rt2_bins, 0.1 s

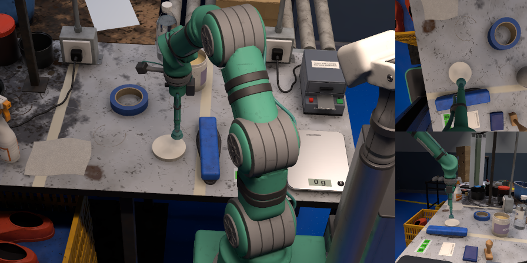R 248 -458 857, -1 -2 -100, 6 -100 2, 40. Camera 186 786 2133, 0 -70 -71, -100 -4 3

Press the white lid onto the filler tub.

0 133 128 123 126 128 128 0
